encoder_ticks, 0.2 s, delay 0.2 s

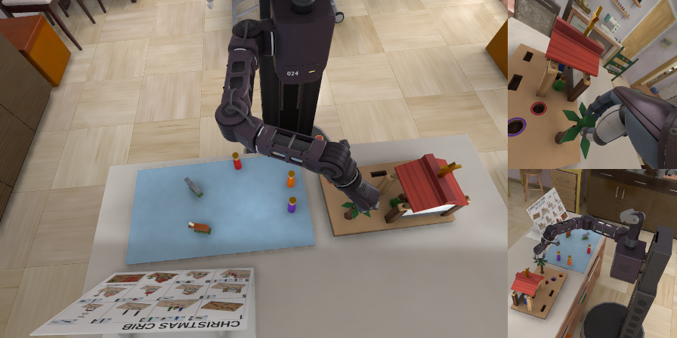R joints 89 15 -85 76 88 -57 3, 567 90 888, -2 3 -100, 53 85 2, 16, tips 12 24 104, 20 53 105, 4 53 105, -9 36 47, -18 35 43. Torso joints 534. Base. Camera 831 -161 1597, -48 -3 -87, 7 99 -7
3064,2222,1085,2911,3050,1403,2081,16,12,24,104,20,53,105,4,53,105,-9,36,47,-18,35,43,534,0,0,2048

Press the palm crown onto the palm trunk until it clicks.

3067,2221,1087,2909,3053,1398,2079,1,15,42,98,18,43,102,5,46,102,-9,36,47,-18,34,43,534,0,0,2048
